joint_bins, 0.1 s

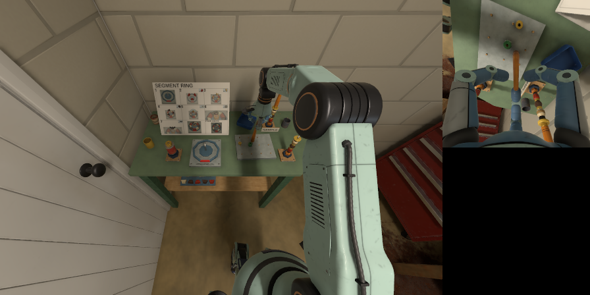R joints -12 44 66 -1 64 11, 605 134 157, 0 1 -100, 100 2 0, 28, tips 0 -22 132, 19 11 132, -19 11 132. Torso joints 292. Base. Camera 42 223 713, 57 10 -82, 18 -98 0

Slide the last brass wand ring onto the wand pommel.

128 132 130 128 122 128 51 128 128 128 128 128 128 128 128 128 128 128 128 128
